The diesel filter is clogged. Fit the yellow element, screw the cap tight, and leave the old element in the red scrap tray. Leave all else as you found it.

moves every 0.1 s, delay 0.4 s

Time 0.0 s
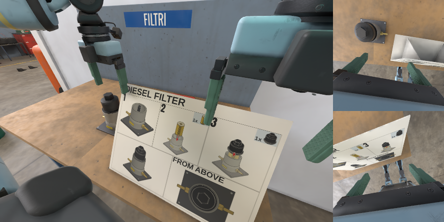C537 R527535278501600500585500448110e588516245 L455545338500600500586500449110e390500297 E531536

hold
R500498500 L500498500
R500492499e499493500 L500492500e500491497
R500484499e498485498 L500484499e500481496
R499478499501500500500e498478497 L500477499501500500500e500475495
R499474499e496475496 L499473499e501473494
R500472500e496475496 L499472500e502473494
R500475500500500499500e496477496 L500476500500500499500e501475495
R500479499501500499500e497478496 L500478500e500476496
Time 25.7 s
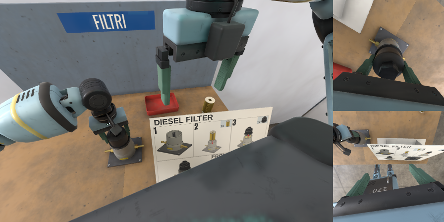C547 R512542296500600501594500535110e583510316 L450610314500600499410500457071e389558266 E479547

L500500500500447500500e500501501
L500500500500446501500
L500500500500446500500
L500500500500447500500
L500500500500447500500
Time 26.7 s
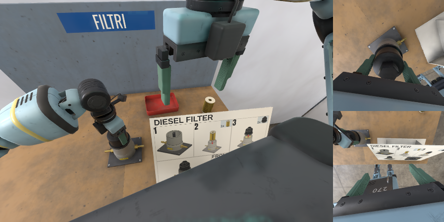C547 R512541296500600501594500535110e583510316 L450610314501600501584500446071e389562265 E479547

L500500500500447500500
L500500500500446500500
L500500500500446500500
L500500500500447500500e502504501
L500500500500449500500
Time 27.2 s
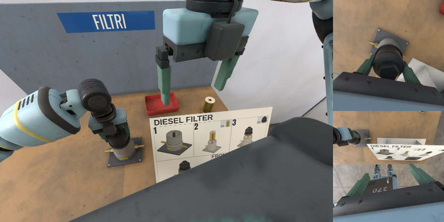C547 R512542296500600501594500535110e583510316 L450610314500600501594500533071e390565265 E479547

L500500500500458500500
L500500500500469500500
L500500500500483500500
hold
hold
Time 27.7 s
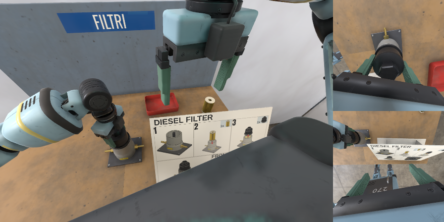C547 R512542296500600501594500535110e583510316 L450610314499600501513500599071e391568265 E479547

L500500500500517500512
L500500500500535500500
L500500500500546500500e497491500
L500500500500551500500
L500499501500553500500
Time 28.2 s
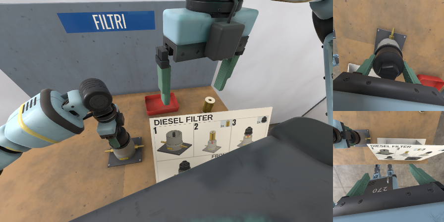C547 R512542296500600501594500535110e583510316 L450610314499600500484500599071e392569265 E479547

L500500500499553500500
L500500500500553500500
L500500500500553500500e497493500
L500500500500553500500
L500500500500553500500
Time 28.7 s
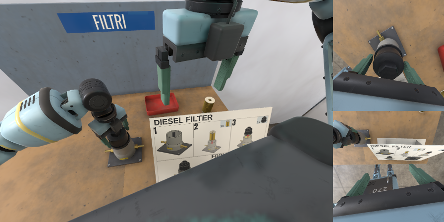C547 R512542296500600501594500535110e583510316 L450610314499600501555499584083e391566266 E479547

L500500500500553500500
L500500500500554500500e499493500
L500500500500554500500
L500500500500553500500
L500501500499553500500
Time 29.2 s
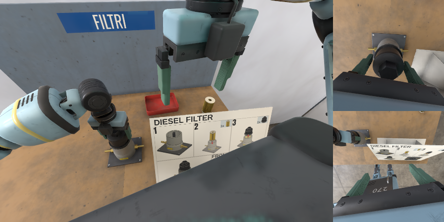C547 R512542296500600501594500535110e583510316 L450610314500600501599500488083e390563266 E479547

L500500500500554500500
L500499500500554500500e499493501
L499500499500553500500
L500500500500553500500
L500500500500553500500
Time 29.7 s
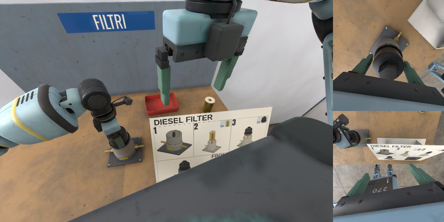C547 R511542296500600501594500535110e583510316 L450610314501600500552500414083e389561266 E479547

L500500500500554500500
L500500500500554500500e500494500
L500500500500553499500
L500500500500553499500
L500501500500553500500
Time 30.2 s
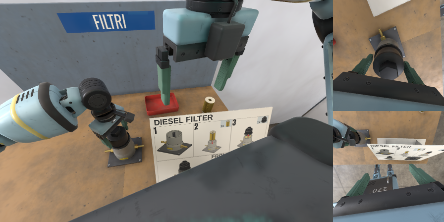C547 R512542296500600501594500535110e583510316 L450610314500600499446499416083e389558266 E479547

L500500500500552500460
L500499500500543500460e499495501
L500500500500528500460
L500499500500499500490
L500499500500472500490
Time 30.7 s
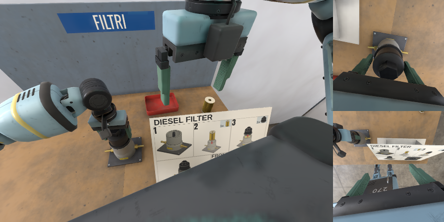C547 R511542296500600501594500535110e583510316 L450610314500600499400500491083e389557267 E479547

L500499500500456500490
L500499500500449500500e500501499
L500499500500447500500
L500499500500447500500
L500499500500447501500
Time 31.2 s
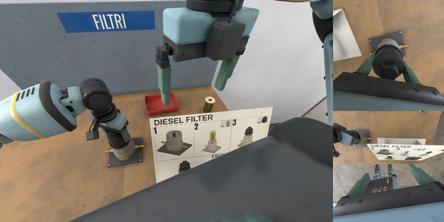C547 R512541296500600501594500535110e583510316 L450610314499600499403500524071e389556266 E479547

L500499500500446501500e500501500
L500499500500446501500
L500499500500447501500
L500499500500447501500
L500499500500446501500e500501500
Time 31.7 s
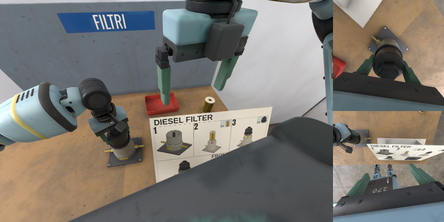C547 R512542296500600501594500535110e583510316 L450610314501600499420500440071e389558266 E479547

L500499500500446500500
L500499500500447500500
L500499500500447500500
L500499500500447500500e501502500
L500499500500447500500
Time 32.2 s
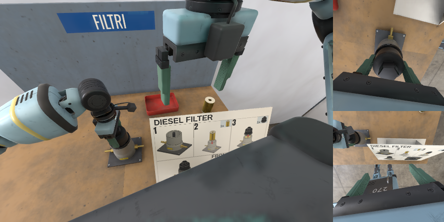C547 R512542296500600501594500535110e583510316 L450610314501600500519500402071e389560266 E479547

L500498500500446500500
L500498500500446500500
L500498500500447500500e501502501
L500497500500447500500
L500497500500446500500
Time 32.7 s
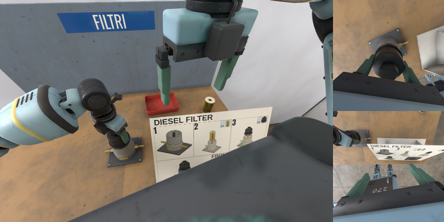C547 R512542296500600501594500535110e583510316 L450610314501600501593500463071e389562266 E479547

L500496500500446500500
L500499500499447500500e502503500
L500500500500447500500
L500499500500449500500
L500499499500458500500
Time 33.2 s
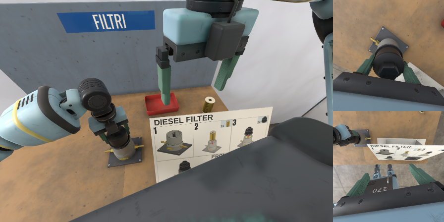C547 R512542296500600501594500535110e583510316 L450609314500600501586500551071e390564265 E479547

L500499500500470500500
L500499500500484500500
L500499500500494500500
hold
hold
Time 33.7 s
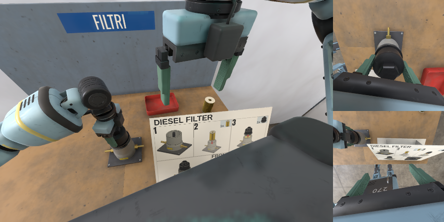C547 R512542296500600501594500535110e583510316 L449609314499600500499500600071e391568266 E479547

R491504502501500500485 L500490500e499491502
R481509504 L500479500e497479504
R471515507502499501500e477499506 L498467501500498500500e496468504
R463519509503499502500e471501507 L493462503500495500500e495461502
R457522511503499502500e464503508 L478470511500493500500e491469497
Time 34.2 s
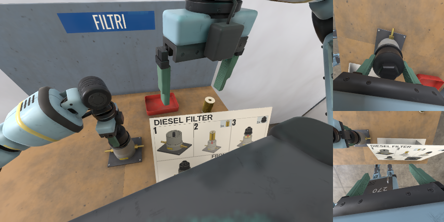C547 R512542296500600501594500535110e583510316 L449608314499600500484500599071e392568266 E479547

R454525512503499501500e460506508 L462486519500492500500e488486492
R452526513504499501500e459507506 L452501522500491500500e487498489
R452526513504499502500e460508504 L451507522500491500500e488501489
R455529512504499503500e462511503 L451514519500491500500e489505490
R458533513504499502500e464515503 L452518518500491500500e490507491
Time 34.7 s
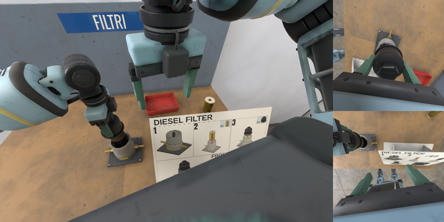C547 R498549300498600504593500536095e569510320 L447594315499600501480499598071e389553267 E479547

R460535513504499502500e466516501 L452517517501491501500e493505492
R461538513503499502500e468518500 L453518517501491501500e496505495
R464540513504499503500 L457515516501492500500e499504498
R468543512504499502500 L463514514500493500500e501504501
R474540510503499502500 L471509511500495501500e502501502
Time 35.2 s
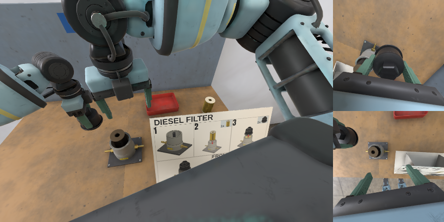C547 R473564306496599511592499538095e547516322 L422597326500600499463501593071e383554261 E479547

R480536508503500502500 L480506508500497501500
R487529505503500502500 L490502505501498500500
R493522502
R498512501
hold
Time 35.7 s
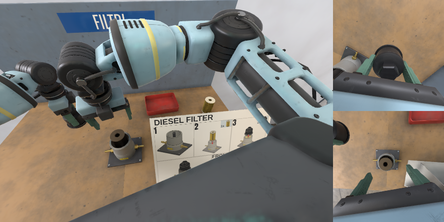C547 R453587314494598517592499540095e532527322 L397606335500600499449500586071e382556260 E479547

hold
hold
hold
hold
L501499500
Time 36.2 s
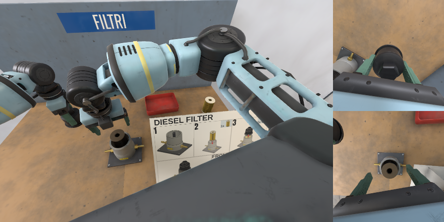C547 R449597315492598520592499540095e528532322 L395606336500600500448500585071e382556260 E479547

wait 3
R500509499
R501519499
R501525499
R501525500500500500480
R500523500
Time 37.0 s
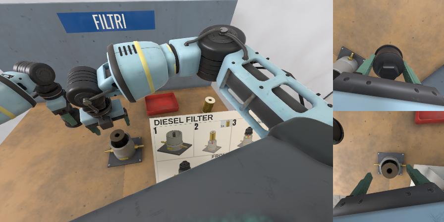C547 R449597315492598520592500540095e528532322 L395606336500600500448500585071e382556260 E479547

R500519500
R500514499
R500508500
R500503500
hold
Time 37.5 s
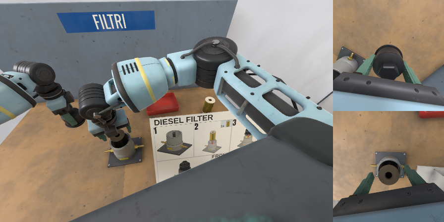C547 R449609315492598519592500540077e527538322 L395606336500600500448500585071e382556260 E479547

R500500500500500500460
R500500500500500500460
R500500500500500500460
R500500500500500500460
R500500500500500500490
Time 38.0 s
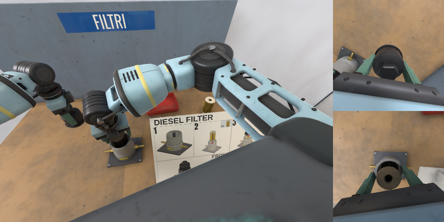C547 R449613315492598519592500540075e527541322 L395606336500600500448500585071e382556260 E479547

R500500500500500500490
R500500500500500500490
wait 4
R500493500
R500484500
R500476500
R500470500
R501464500
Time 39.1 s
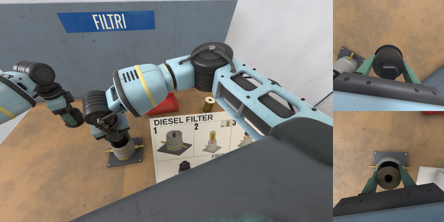C547 R449613315492598519592500540055e527541322 L395606336500600500448500585071e382556260 E479547

R502461502500501500500
R511472516500502500500
R520486532500502500500
R525499541500502500500
R527508544500503500500e528503508
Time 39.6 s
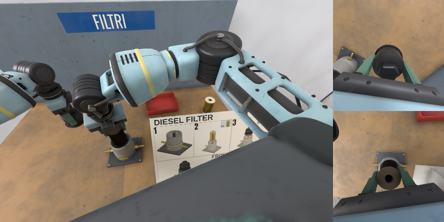C547 R449602315492598519592500540055e528534322 L395606336500600500448500585071e382556260 E479547

R527512543
R526511542501502500500
R527512542501502500500
R527511543500503500500
R527509544
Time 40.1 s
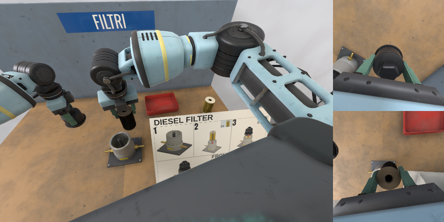C547 R458593329492598520593500537055e540531325 L395606336500600500448500585071e382556260 E479547

R527509543500502500500
R527508543501503500500
R528506543
R528507542500502500500
R527508541500502500500
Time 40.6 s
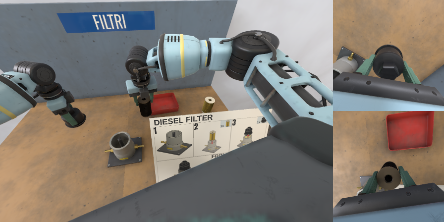C547 R474599355493598520595500533055e553536328 L395607337500600500448500585071e383556261 E479547

R524510538500502500500
R520513532500502500500
R513515521501502500500
R507514511
R503508504
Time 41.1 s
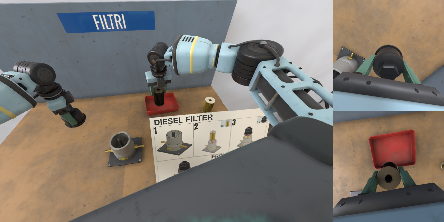C547 R489604378494598520596500529055e559541329 L395607337500600500448500585071e382556261 E479547

hold
R500500500
hold
R500501500
R500509500
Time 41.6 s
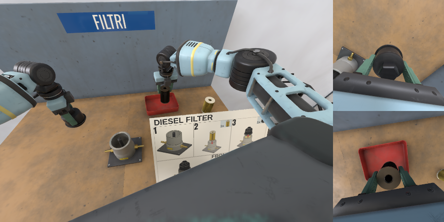C547 R496610389494598521596500527055e559546329 L395607337500600500448500585071e383556261 E479547

R500518500
R500523499
R499524499
R500522500
R500518500
R500512500
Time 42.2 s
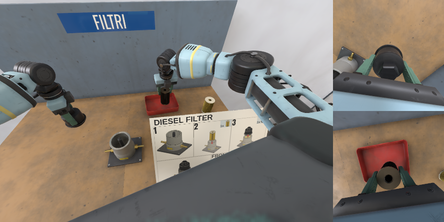C547 R496614389494598521596500526055e558548329 L395607337500600500448500585071e383556261 E479547

R500508499
hold
hold
hold
hold
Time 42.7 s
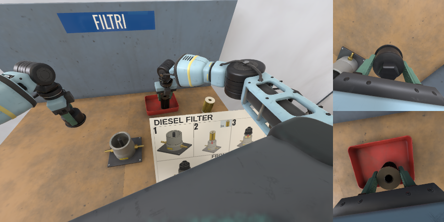C547 R496624389494598521596500527055e557554329 L395606337500600500448500585071e383556261 E479547

R501506499499500500514
hold
hold
L500498500
R500497500
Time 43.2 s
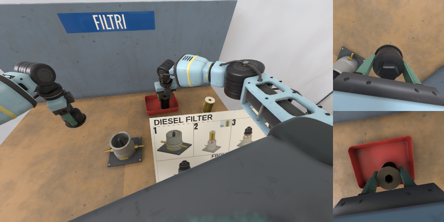C547 R496624389494598521596500527055e557554329 L395607337500600500448500585071e383556261 E479547

R500489501
R499477501
R502467500e505479501
R508466498499500500526
R524477496498500499500
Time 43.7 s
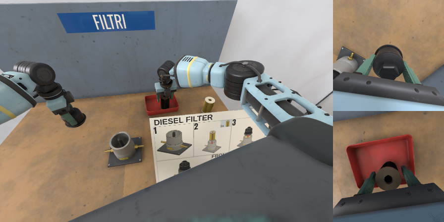C547 R496625389494598520596500527069e557554329 L395606337500600500448500585071e383556261 E479547

R540492494496500499500
R549501494495500499500
R549503494496500499500
R548501493496500498500
R548498492495499498500
